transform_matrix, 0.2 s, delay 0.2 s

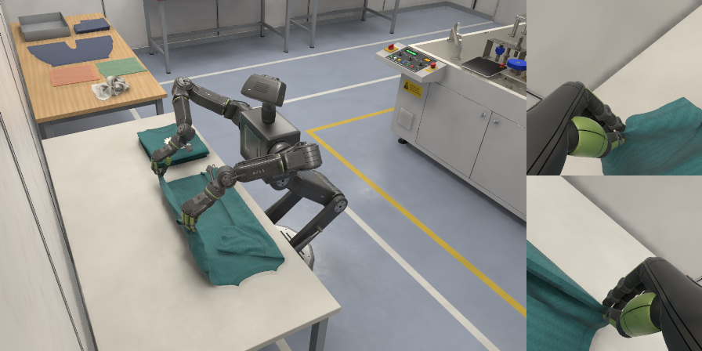R 506 -104 77, 20 0 -98, 98 0 20, 0, tips 15 39 124, 21 52 126, 4 49 126, -12 47 122, -28 49 109. L 535 395 186, 16 0 -99, -99 1 -16, 0, tips 14 -40 125, 22 -50 126, 3 -48 126, -12 -47 122, -28 -49 109. Base. Camera 888 1582 1274, -38 -72 -58, -89 46 2
right matrix: -0.003 0.981 0.196 0.506 1.000 0.004 -0.001 -0.104 -0.002 0.196 -0.981 0.077; gripper: 0.000; thumb: 0.015 0.039 0.124; index: 0.021 0.052 0.126; middle: 0.004 0.049 0.126; ring: -0.012 0.047 0.122; little: -0.028 0.049 0.109
left matrix: -0.014 -0.988 0.157 0.535 -1.000 0.013 -0.003 0.395 0.001 -0.157 -0.988 0.186; gripper: 0.000; thumb: 0.014 -0.040 0.125; index: 0.022 -0.050 0.126; middle: 0.003 -0.048 0.126; ring: -0.012 -0.047 0.122; little: -0.028 -0.049 0.109
base: 0.000 0.000 0.000

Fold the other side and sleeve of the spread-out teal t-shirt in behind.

right matrix: -0.004 0.972 0.235 0.486 1.000 0.004 0.003 -0.104 0.002 0.235 -0.972 0.079; thumb: 0.021 0.079 0.101; index: 0.018 0.029 0.114; middle: 0.005 0.037 0.118; ring: -0.012 0.048 0.122; little: -0.028 0.050 0.109
left matrix: -0.047 -0.982 0.182 0.483 -0.999 0.047 -0.005 0.395 -0.003 -0.182 -0.983 0.190; thumb: 0.021 -0.082 0.100; index: 0.018 -0.026 0.114; middle: 0.005 -0.036 0.119; little: -0.028 -0.050 0.109
